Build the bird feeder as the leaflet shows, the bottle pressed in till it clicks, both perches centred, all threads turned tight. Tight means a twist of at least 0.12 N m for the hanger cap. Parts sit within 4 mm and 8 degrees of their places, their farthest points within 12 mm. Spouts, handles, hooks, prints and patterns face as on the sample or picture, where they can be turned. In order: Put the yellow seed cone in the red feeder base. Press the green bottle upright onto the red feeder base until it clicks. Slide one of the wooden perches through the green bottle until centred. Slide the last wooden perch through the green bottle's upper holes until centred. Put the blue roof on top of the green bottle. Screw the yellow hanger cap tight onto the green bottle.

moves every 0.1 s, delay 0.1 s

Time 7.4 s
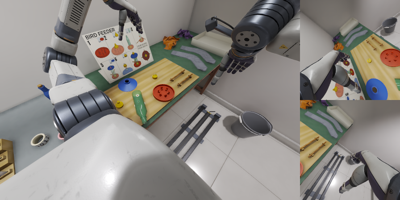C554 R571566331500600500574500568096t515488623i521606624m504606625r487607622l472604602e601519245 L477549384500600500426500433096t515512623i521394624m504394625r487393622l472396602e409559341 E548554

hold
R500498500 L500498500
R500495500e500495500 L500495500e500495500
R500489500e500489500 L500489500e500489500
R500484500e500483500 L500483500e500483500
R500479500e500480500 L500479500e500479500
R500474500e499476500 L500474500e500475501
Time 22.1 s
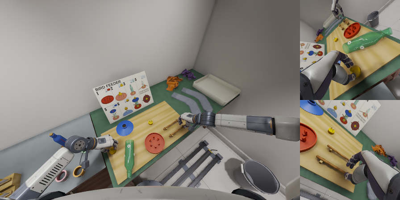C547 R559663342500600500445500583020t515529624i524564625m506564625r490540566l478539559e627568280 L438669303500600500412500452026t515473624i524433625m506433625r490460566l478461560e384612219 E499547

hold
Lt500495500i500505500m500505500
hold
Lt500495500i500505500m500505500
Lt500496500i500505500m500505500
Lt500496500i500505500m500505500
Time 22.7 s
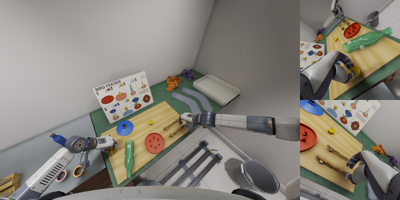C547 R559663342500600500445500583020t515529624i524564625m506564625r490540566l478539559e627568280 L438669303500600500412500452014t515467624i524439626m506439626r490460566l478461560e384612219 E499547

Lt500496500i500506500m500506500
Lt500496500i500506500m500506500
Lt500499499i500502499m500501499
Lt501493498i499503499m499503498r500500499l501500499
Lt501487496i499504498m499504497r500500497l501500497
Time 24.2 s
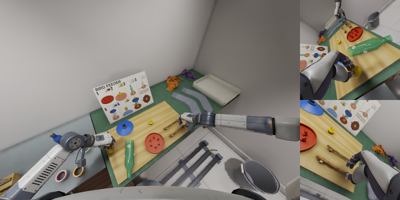C547 R559663342500600500445500583020t515529624i524564625m506564625r490540566l478539559e627568281 L439656303500600501412500452006t515464624i524443626m506444625r490458557l478459552e381609221 E499547

L530478506500510500500r500499499l500499499
L541483509500513500500
L549489510499516500500e522524545
L552493510499518500500e529525547
L553496510500518500500e534523547
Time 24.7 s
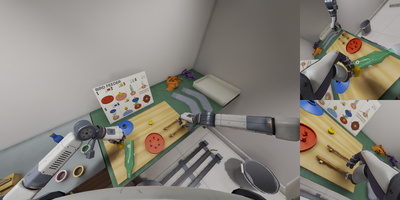C547 R559663342500600500445500583020t515529624i524564625m506564625r490540566l478539559e627568280 L460649307499600500403499475006t515464624i524443626m506444625r490458556l478458551e388618240 E499547

L554499510500518500500e536520546
L554504510500518499500i498507497r500499500e539517543
L553508510500518499500e540513540
L553511509500518500500t502488496i498508497m500504499e542510537
L551514509500518500500t502487495m500505498e542507534
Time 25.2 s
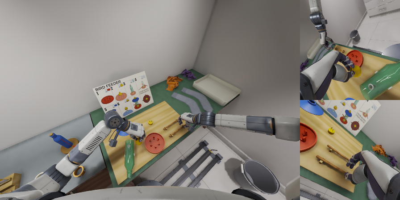C547 R559663342500600500445500583020t515529624i524564625m506564625r490540566l478539559e627568280 L487651312499600500400499507005t515464624i524443625m506444625r490457556l478458551e408626262 E499547

L548516509500517500500t503486495i498509497
L542517508500515499500
L532514506500511499500t502487496
L522510504500507499500
L512506502501504500500
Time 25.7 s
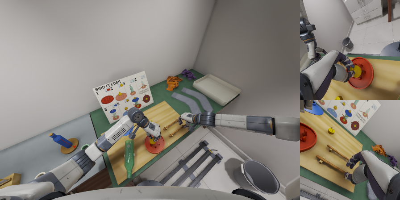C547 R559663342500600500445500583020t515529624i524564625m506564625r490540566l478539559e627568280 L506658315499600500405499530005t515463624i524443626m506444625r490457556l478458551e425626274 E499547

Lt502491497i498507497m500503499
hold
hold
hold
hold
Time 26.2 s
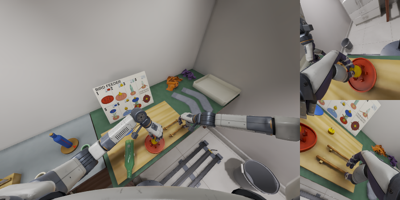C547 R559663342500600500445500583020t515529624i524564625m506564625r490540566l478539559e627568280 L507659316499600501405499531006t515464624i524443625m506444625r490457556l478458551e426626274 E499547

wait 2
L501502500499500502500
L502506501499500504500
L503510502499500508500
L504513502499500510500
L505513501499500510500
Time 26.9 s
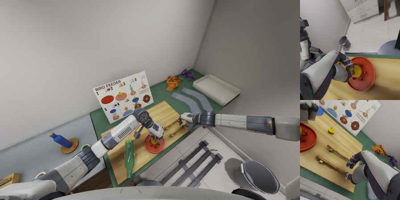C547 R559663342500600500445500583020t515529624i524564625m506564625r490540566l478539559e627568280 L508663316490599499405490531006t515464624i524443625m506444625r490457556l478458551e429625277 E499547

L503512500499500507500
L502509501500500504500
L501507500500500501500
L501504500500500499500
L501503500500500498500
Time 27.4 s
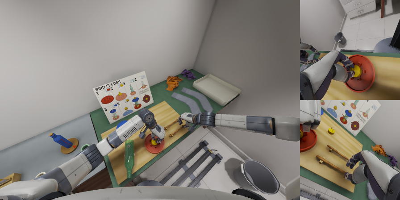C547 R559663342500600500445500583020t515529624i524564625m506564625r490540566l478539559e627568280 L509667316483599498406485531006t515464624i524443625m506444625r490457556l478458551e432625278 E499547

L501501500501500497500
L500501500501500496500
L498501500501500494500
L497502500501500492500
L496502499501500491500
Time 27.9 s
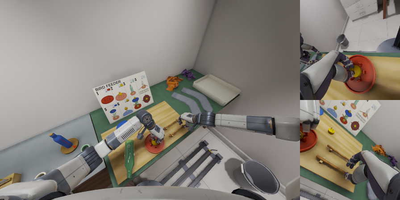C547 R559663342500600500445500583020t515529624i524564625m506564625r490540566l478539559e627568280 L509668316492600500405492531006t515464624i524443625m506444625r490457556l478458551e429626276 E499547

L496501499501500492500
L497501500501500494500
L498501500501500496500
hold
hold
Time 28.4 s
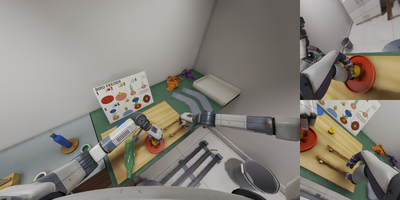C547 R559663342500600500445500583020t515529624i524564625m506564625r490540566l478539559e627568280 L508668316502600502405501531006t515464624i524443625m506444625r490457556l478458551e426627272 E499547

L500500500
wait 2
Lt501495499i499504499m500501500
Lt501500500i500501500m500501500
R500500501 Lt500502500i500498500m500498500
Lt500504500i500496500m500495500
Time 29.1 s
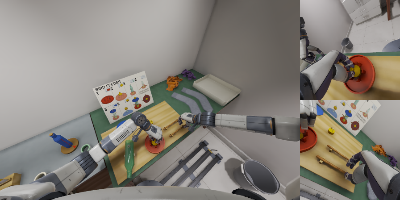C547 R559663342500600500445500583020t515529624i524564625m506564625r490540566l478539559e627568281 L508668316501600501405501531007t515465624i524442626m506444625r490457556l478458551e426627272 E499547

L500497500t500510500i500489500m500487500r500501502l500501501
L500493500t500522500i500478500m500476500r500500504l500501503
L499485500t500530500i500471500m500471500r500502506
L498478498500499500500i500477500m500476500r500501503l501501506
L491475494499497500500r500500502
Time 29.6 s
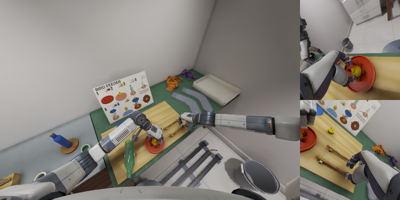C547 R559663342500600500445500583020t515529624i524564625m506564625r490540566l478539559e627568281 L507663316501600501405501531069t515495625i524411626m506412626r490459561l478460555e425627273 E499547

L483476488499494500500r500500502l500500503
L473483480499491500500l500500502
L465489474500488500500r500500502e466503465
R500500500 L458494470499486501500r500500502e461501456
L457497468499486501500l501501501
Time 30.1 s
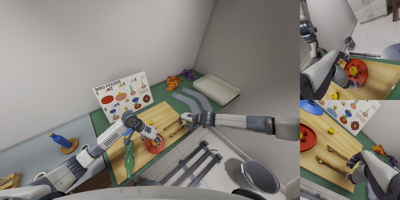C547 R559663342500600500445500583020t515529624i524564625m506564625r490540566l478539559e627568281 L495655307501600501401501516078t515500624i524407626m506407626r490459564l478460559e410627260 E499547

L457498468499486501500r500501501
L457498469499486501500r500501501
L460498471499488501500
L466498475499490500500
L476499482500493500500e478483470
